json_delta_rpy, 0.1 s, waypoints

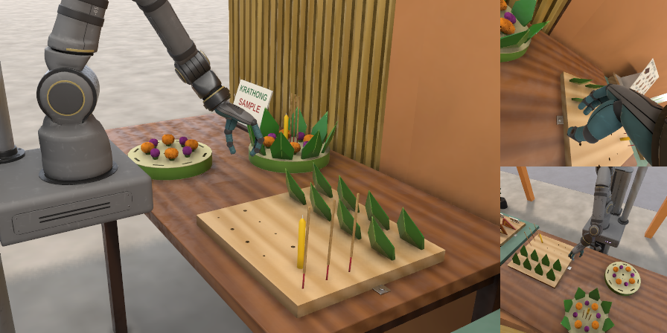R 419 -27 105, -1 -6 -100, 74 -67 3, 34, tips 13 16 105, 18 63 105, 3 63 105. Base. Camera -148 -1013 507, 48 80 -36, 86 -51 0

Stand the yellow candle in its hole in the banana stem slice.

{"arm": {"position": {"x": -11.5, "y": -103.5, "z": 10.6}, "rotation": {"roll": 0.2, "pitch": -1.0, "yaw": -12.9}, "thumb": {"thumb_x": -0.3, "thumb_y": 0.3, "thumb_z": -0.3}, "index": {"index_x": -0.1, "index_y": 0.6, "index_z": 0.0}, "middle": {"middle_x": 0.0, "middle_y": 0.5, "middle_z": -0.1}}, "base": {"forward": -0.1, "left": 0.1, "turn_left": 0.0}}
